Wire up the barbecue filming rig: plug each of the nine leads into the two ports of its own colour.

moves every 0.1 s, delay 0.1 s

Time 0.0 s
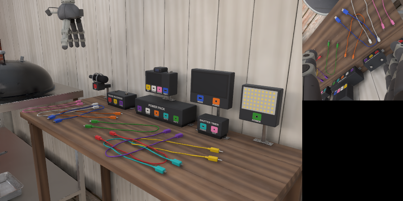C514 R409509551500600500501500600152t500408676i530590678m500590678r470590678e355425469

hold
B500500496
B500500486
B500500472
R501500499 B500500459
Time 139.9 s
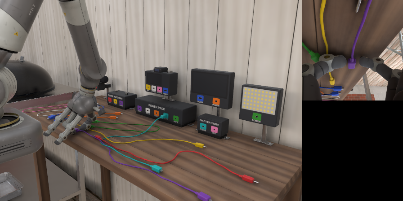C514 R425595494469595510448493415024t500475657i530623659m500523660r470625657e430446437

Rt500504502i500502498m500496500
Rm500495500
Rt500504501m500495500
Rt500503501m500495500
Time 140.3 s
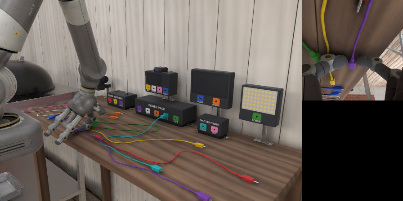C514 R425595494470595510448493415018t500478657i530622659m500520660r470625657e430446436

Rt500503501m500495500
Rm500495500
Rt500499500m500499499
Rt500509495i500501499m500483490r500496503
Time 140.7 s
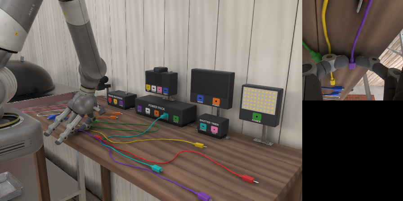C514 R425595494470595510448493415013t500480658i530622660m500516661r470625657e430446436

Rt500519489i500497502m500469478r500493506
Rt500525484i500494505m500462469r500493506
R499500499i500493506r500492506
R499496499t500525484i500494504r500492506
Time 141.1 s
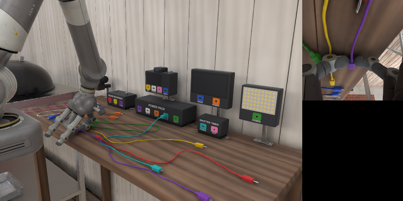C514 R425595494470595510448493415009t500481656i530615665m500514659r470618662e430446436

R499490499t500525484i500495503m500462469r500492506
R500481500t500523486i500495504m500464473r500492505
R500477500t500520488i500492505m500468477r500492505
R500484500t500516490i500492505m500472481r500492505
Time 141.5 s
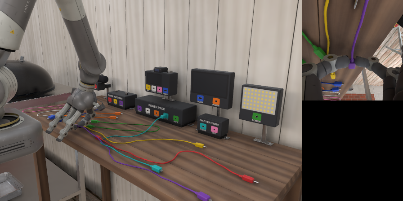C514 R425589493470595510448492415009t500482657i530608670m500514660r470608669e425444435

Rt500515491i500493504m500473482r500492505
Ri500496502r500491504
Rt500512493i500497501m500478486r500494503
R500498499500499500500t500512494m500479488r500496502
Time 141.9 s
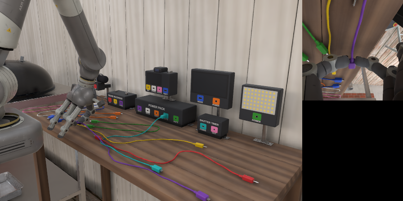C514 R425587493469595510448492415009t500482657i530600674m500514660r470598675e421442433

R504488497500497500500i500498501r500496501
R510476494500492500500i500497501m500479487r500498501
R523470485500482500500t500513492m500477485r500498500
R534469477500473500500t500516490m500473482e495498489
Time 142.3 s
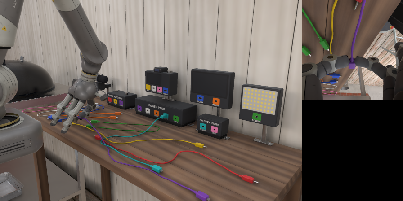C514 R428579491469595507457493410009t500481657i530597676m500514660r470594677e416440431

R541469473499468500500t500519489i500498500m500470479e501499490
R542469472499467500500t500521487m500467475r500501500
R541470472499467500500t500523485m500464471
R542471472499467500500t500525482m500461467
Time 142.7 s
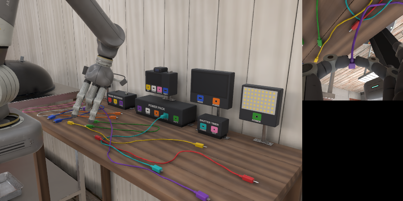C514 R445566479470595492503493400009t500482657i530594676m500514660r470594676e414439427

R542470472499467500500
R541470472499466500500
R541470472499466500500
R542471472499467500500
